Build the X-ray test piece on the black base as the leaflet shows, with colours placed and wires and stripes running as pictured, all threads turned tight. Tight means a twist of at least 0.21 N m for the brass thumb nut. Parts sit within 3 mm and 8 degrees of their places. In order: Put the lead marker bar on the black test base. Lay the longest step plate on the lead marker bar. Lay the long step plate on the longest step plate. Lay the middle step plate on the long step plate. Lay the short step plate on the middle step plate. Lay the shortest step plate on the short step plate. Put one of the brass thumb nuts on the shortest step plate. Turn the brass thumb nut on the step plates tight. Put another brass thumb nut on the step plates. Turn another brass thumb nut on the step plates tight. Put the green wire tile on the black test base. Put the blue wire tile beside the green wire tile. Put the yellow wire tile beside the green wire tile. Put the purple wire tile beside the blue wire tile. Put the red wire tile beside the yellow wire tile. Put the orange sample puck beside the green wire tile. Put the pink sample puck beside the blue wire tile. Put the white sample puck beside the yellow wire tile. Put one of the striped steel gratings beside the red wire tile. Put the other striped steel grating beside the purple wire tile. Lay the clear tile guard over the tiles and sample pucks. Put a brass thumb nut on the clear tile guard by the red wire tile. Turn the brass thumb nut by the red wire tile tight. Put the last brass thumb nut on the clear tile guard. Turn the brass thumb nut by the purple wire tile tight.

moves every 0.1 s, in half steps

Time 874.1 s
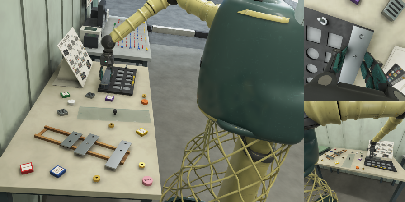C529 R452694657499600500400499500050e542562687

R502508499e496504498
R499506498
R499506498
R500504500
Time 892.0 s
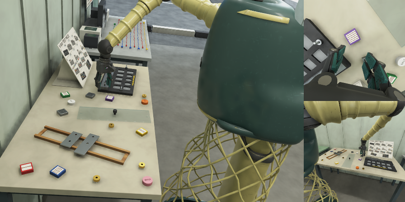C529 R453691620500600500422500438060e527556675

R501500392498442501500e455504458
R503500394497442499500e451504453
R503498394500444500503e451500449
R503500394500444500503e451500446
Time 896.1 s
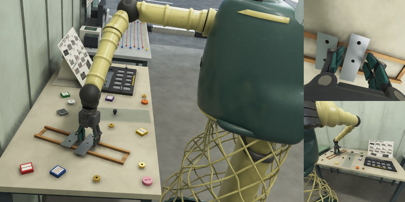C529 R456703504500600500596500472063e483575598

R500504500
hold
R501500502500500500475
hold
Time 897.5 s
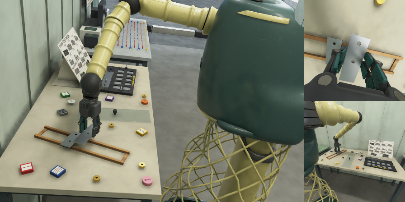C529 R456689508500600500594500465050e484564604

R498460582500544500500
R498480596499552498500e527470581
R500490602499556498500e529484585
R499496605500558500500e531486581
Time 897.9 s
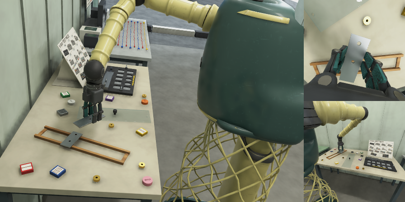C529 R456684528500600500574500433050e490557621

R497498606500560500500e534484578
R499498605502560499500e537486579
R499496608502558499500e538486573
R497496606500558500500e542488575
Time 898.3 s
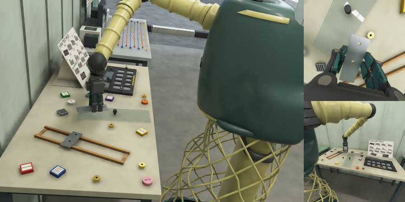C529 R455684551500600500537500407050e497554638

R497498606500558500500e543488570
R499498605500558500500e546492570
R499498605501558502500e547490565
R499498605501560502500e547492562
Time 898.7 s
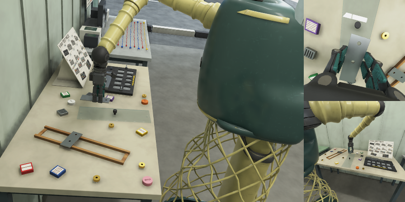C529 R455684574500600500494500400050e507552653

R499498605502560499500e549496561
R497496606502558499500e550496558
R497498606500558500500e549498554
R497496606501558502500e549498551
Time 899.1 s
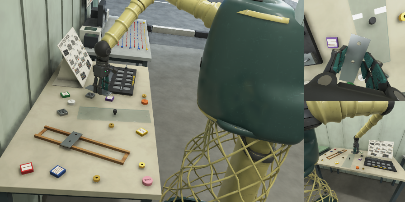C529 R454684597500600500451500413050e518552666

R499496605501558502500e550498548
R499498605501558502500e552500547
R499498605500558500500e548502542
R499496605502558499500e545502537
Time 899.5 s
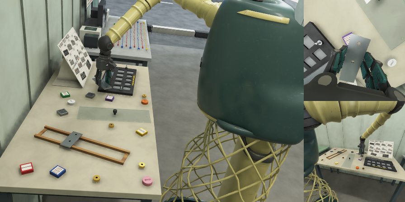C529 R454684620500600500418500443050e530552677

R496496604503558501500e543502534
R497496602501556502500e541506532
R498498593501552502500e535506527
R501502579501546502500e528502520
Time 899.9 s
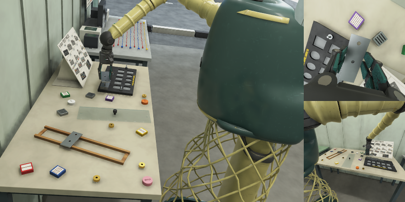C529 R453684643500600500402500482050e539553684

R499508559503534501500e515506511
R499514537502522499500
R500516517
R501512504501504502500
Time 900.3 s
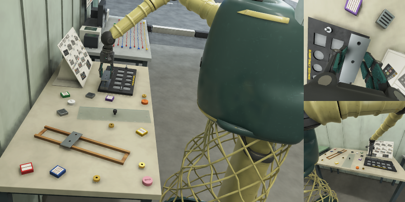C529 R453688652500600500400500500050e541555686

R502504499
hold
hold
R499498498
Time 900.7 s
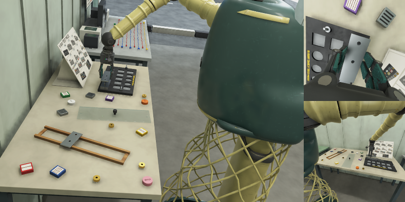C529 R453689652499600500400499501050e541555686

hold
hold
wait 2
R502496496
R502494496
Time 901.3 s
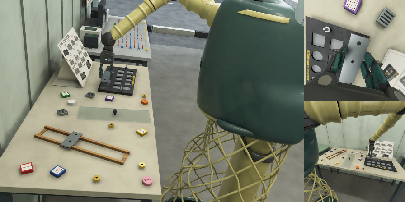C529 R453689652499600500400499501050e541556686

hold
hold
hold
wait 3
R500500500
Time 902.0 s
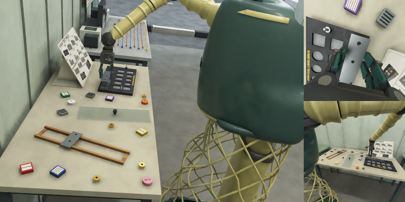C529 R453688652499600500400499501050e541555686

R500504500
R498506501
R500508500
R502508499
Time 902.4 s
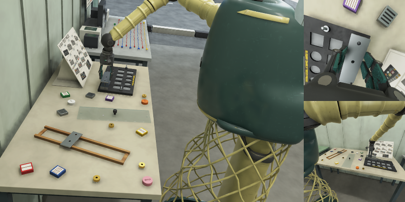C529 R453691652500600500400500501050e540556685

R501508497
R499506498
R499508498
R500508500
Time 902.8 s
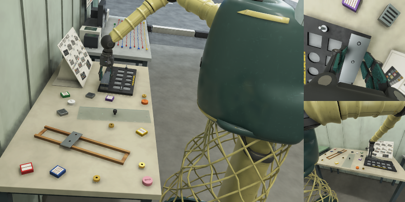C529 R452693652500600500400500500050e539557685

R502508499
R502506499
R501508497e497510499
R501508497e498514501
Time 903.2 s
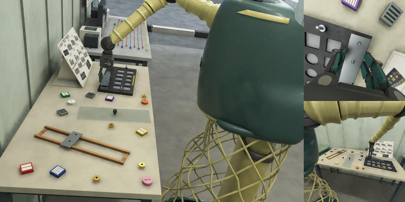C529 R452696652500600500400500501050e538559685

R502508499e497508499
R500506500
R500506500
R502504499
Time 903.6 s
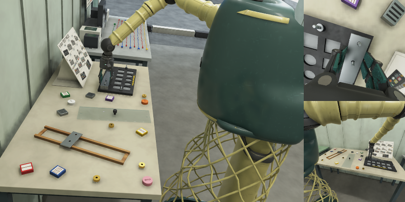C529 R452698652499600500400499501050e537561684

hold
hold
R501500497500500500510
hold
hold
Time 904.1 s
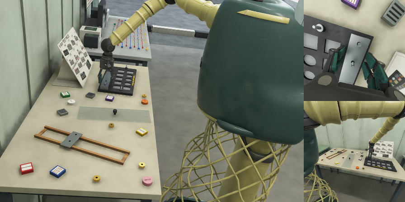C529 R452698652499600500400499501060e537561684

hold
hold
hold
R499488498
R499476496502496499500
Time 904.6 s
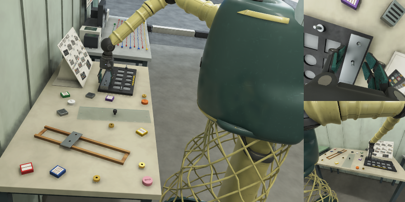C529 R452697652499600500400499500060e538560684

R499466481502488499500
R497464463500480500500e501482497
R493472440500468500500e488488489
R491482419500456500500e470492477
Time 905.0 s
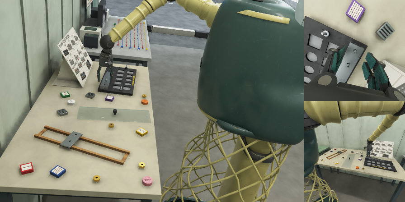C529 R452690643499600501402499481060e537556683

R488492404500448500500e459494468
R488498397499444498500e452498462
R489498396499442498500e450502459
R489498396500442500500e452500458
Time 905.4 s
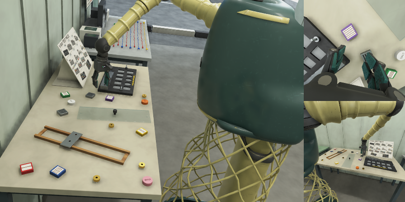C529 R449690621500600500419500442060e527556675

R489500399500442500500e448504453
R488500397500442500500e450504452
R486498395500442500500e452506451
R489500396500442500503e452506448
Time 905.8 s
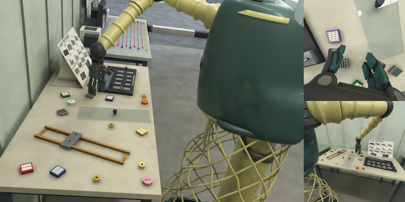C529 R446690599500600501451501413060e516556665

R489500396500442500500e454506447
R490500397499444498500e453506442
R488498397497444499500e455508441
R488498397498442501500e457512440
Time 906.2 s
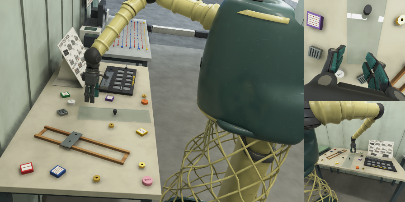C529 R444690576500600500493500400063e505558652

R489500399500442500500e458516439
R489500399500442500500e458512432
R488500397498442501500e461512432
R489498396498442501500e464516433
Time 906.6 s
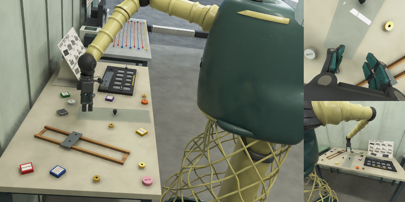C529 R442690554500600500536500407063e496561637

R488498397500444500500e465520432
R489500396500444500500e466520426
R488500397498442501500e470520428
R490500397498442501500e472518424
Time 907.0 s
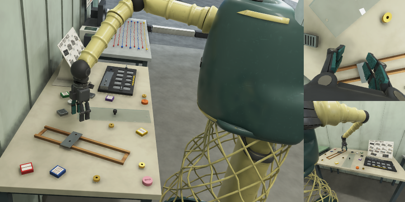C529 R439690532500600500572500431063e489565621

R490498400500444500500e475520425
R489498403500446500500e478520425
R490502415498452501500e483520436
R491506431498462501500e487520446
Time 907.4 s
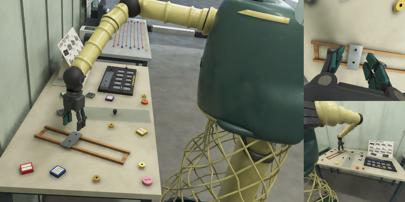C529 R437690512501600500593500463063e484570605

R494504456498474501500e492512464
R499504477498486501500e495508479
R502502492e498506494
R501500497500498500500e500504500
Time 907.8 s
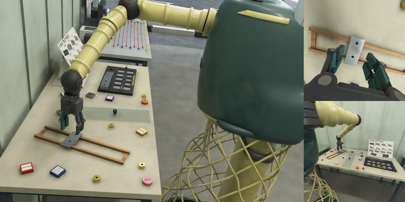C529 R437691507500600500596500472063e483572600

hold
hold
hold
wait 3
R501502502
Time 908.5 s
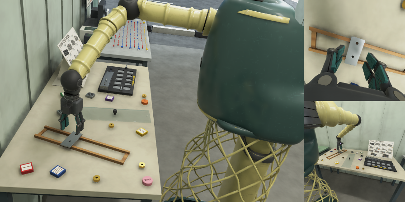C529 R437691507500600500596500472063e483572600

R499502503
hold
hold
hold
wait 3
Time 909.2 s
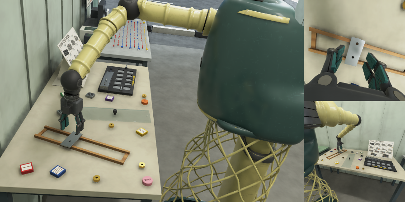C529 R437691507500600500596500472063e483572600

R501516497
R502532496
R502546496
R500548500e499534491
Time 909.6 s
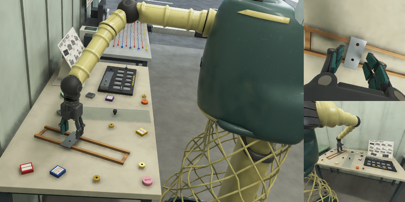C529 R437698507501600500596499472063e483576598

R503540501e501530497
R500526500e501520497
R500512500e499508496
R502504499501500502500e501502502
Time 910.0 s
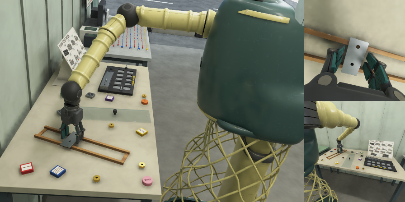C529 R437703507501600500596500472063e483580597

hold
hold
R500500500
R500500500500500500475
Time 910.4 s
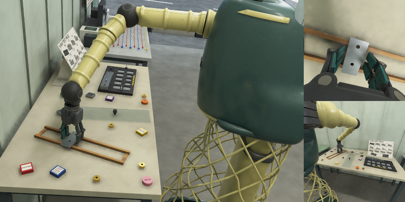C529 R437703507500600500596500472063e483581597

hold
hold
hold
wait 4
R502486499
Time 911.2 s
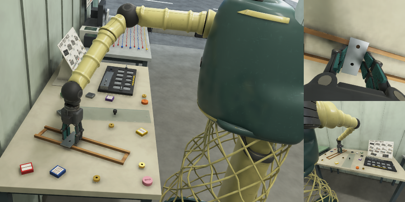C529 R437703507500600500596500472050e483581597

R500470500
R499446506500504500500
R501428516500510500500e504454527
R505426535500520500500
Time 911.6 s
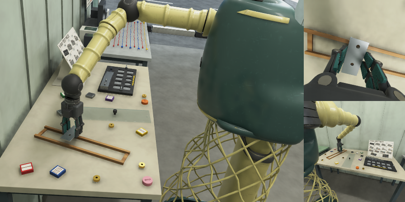C529 R437693508500600500595501469050e483573601

R507438556499532498500
R508460579499544498500e519458570
R511480594500554500500e524472581
R511492601500558500500e527478581
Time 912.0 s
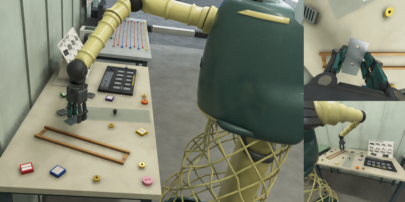C529 R439684524499600500581501441050e487564615

R512496603499558498500e529478577
R512498603501558497500e531478573
R513498600502560499500e533482572
R512498603502560499500e535478568
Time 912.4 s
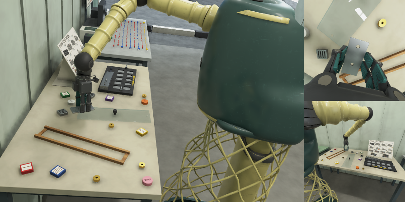C529 R441684546500600500547500412050e494559632

R512498603500558500500e538482569
R512498603500558500500e541486571
R514498602500558500500e541484564
R512498603502558499500e543486563
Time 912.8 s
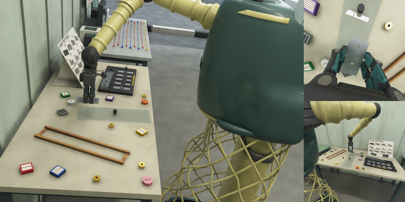C529 R443684566500600500510500401050e503555647

R511496601502558499500e545488562
R511498601500560500500e546490560
R513498600500560500500e547492558
R514498602502558499500e547494555
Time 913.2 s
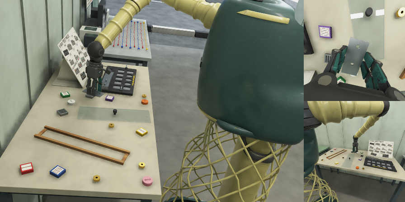C529 R446684591500600500460499408050e513553661

R513498600502558499500e547494550
R513498600502558499500e548496549
R511496601500558500500e549494547
R512498603501558502500e551494545
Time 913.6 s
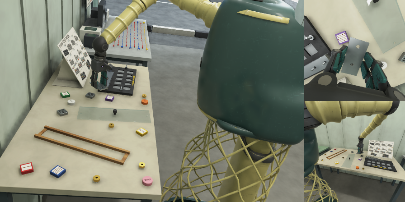C529 R449684614500600500425500434050e524552672

R511498601501558502500e552496544
R513498600502558499500e550500541
R512498599502556499500e547500536
R511498590500552500500e540500531
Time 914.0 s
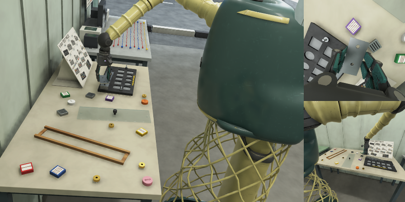C529 R451684636500600500404500472050e535552681

R509502576500546500500e534502525
R507508556503534501500e520506515
R505516535503522501500
R502516518
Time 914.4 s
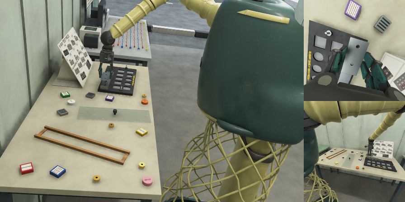C529 R453687649500600500400500499050e540554685

R502512506500504500500
R500506500
hold
hold
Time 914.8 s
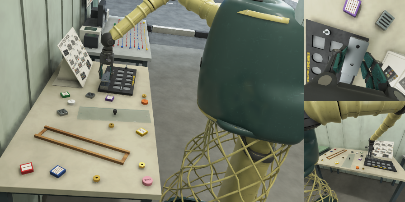C529 R453689650500600500400500501050e539555685

hold
hold
hold
R501496497
hold
R501496497
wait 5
R502500499
R500504500
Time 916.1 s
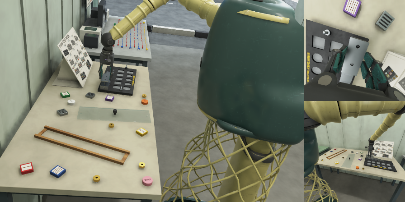C529 R453689650500600500400500501050e539555685

R498506501
R498508501
R500510500
R502510499
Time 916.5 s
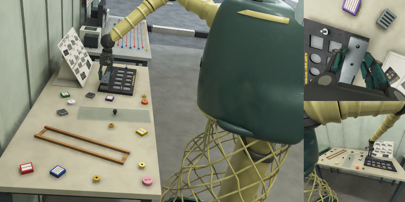C529 R452691650500600500400500501050e538556684

R502508499
R501508497
R501508497
R499508498
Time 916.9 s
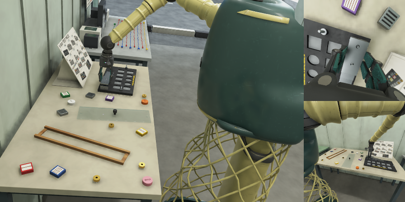C529 R452694650500600500400500501050e537557684

R500508500
R502508499
R502508499e498512501
R501506497
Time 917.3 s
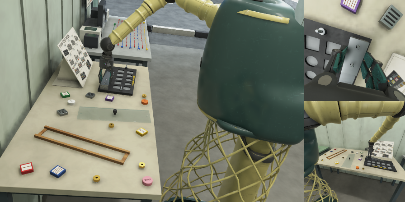C529 R452696650500600500400500501050e537559684

hold
hold
hold
R500498500
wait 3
R501498497500500500510
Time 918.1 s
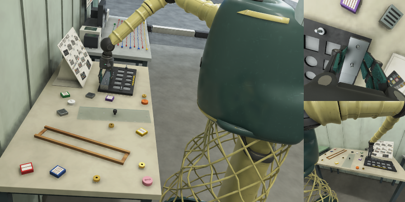C529 R452696650500600500400500501050e537559684

hold
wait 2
R500500500
hold
hold
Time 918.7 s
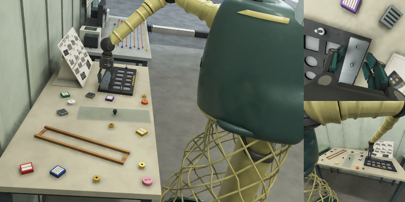C529 R452696650500600500400500501060e537559684

hold
R501488497
R503474498500498500500
R512460497500490500500
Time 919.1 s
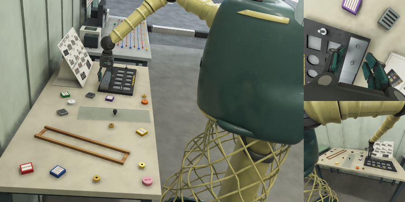C529 R453693650500600500400500499060e538557684

R527454494500482500497
R544460489500470500500e542476522
R559472484502458499500e547484526
R571486483502450499500
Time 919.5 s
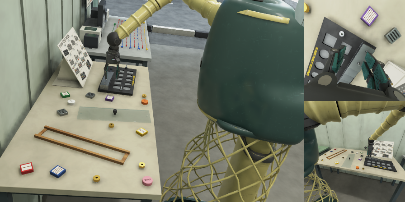C529 R463685648499600500404499473057e546552689

R575494482499446498496
R580500482499446498500e551496525
R580500482500446500500e550498524
R580500482500444500500e549500522
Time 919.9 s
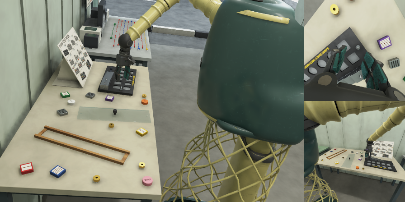C529 R480685644499600500422499437053e557551694

R577498481499444498496e548500520
R577500481501446497500e548500520
R577500481501446497500e547500519
R577498481499444498500e548500518
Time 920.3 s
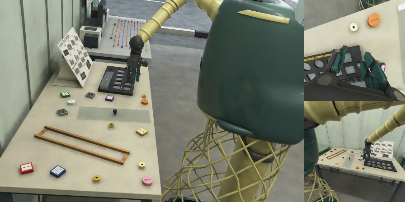C529 R497685641500600500455500411049e568551699

R578500483500446500496e550500517
R575504482500448500500e542504512
R566512484499452498500e534506511
R550520488501464497500e517510508
